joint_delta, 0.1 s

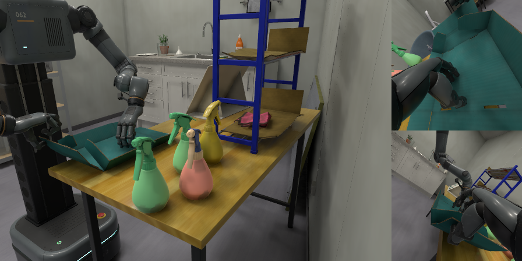R joints -13 39 -3 114 106 -73 -78, 380 -170 89, 6 55 -83, 10 83 55, 30, tips 17 14 108, 27 78 109, 6 44 75, -13 40 66. L joints 16 35 -42 106 52 -58 -27, 478 64 18, 1 0 -100, -34 94 0, 54, tips 17 -11 123, 27 -83 124, 6 -79 124, -16 -82 121. Torso joints 680. Base. Camera 1250 -613 413, -53 78 -34, 83 56 -1

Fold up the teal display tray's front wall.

R511496478543474527552499t500500499i500500500m500500501r500500500 L495496493477504514483485t500493500i500504500m500500500r500500500 T499 B500500500
